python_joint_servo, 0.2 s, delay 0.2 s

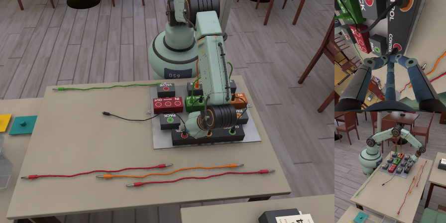R joints -10 48 71 -15 84 32, 490 32 106, -43 -32 -84, 88 -34 -32, 0, tips 0 -7 147, 4 3 145, -6 5 148. Torso joints 283. Base. Camera 1067 -35 884, -65 -1 -76, -3 100 1
arm.servo_j([-0.181, 0.841, 1.231, -0.264, 1.469, 0.567])
arm.gripper.move(0.000)
arm.move_thumb(0.000, -0.007, 0.147)
arm.move_index(0.004, 0.003, 0.145)
arm.move_middle(-0.006, 0.005, 0.148)
torso.move(0.283)
base.move(0.000, 0.000, 0.000)

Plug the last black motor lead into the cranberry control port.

arm.servo_j([-0.181, 0.846, 1.232, -0.264, 1.463, 0.569])
arm.move_thumb(0.000, 0.001, 0.143)
arm.move_index(0.000, 0.000, 0.143)
arm.move_middle(0.004, -0.002, 0.142)
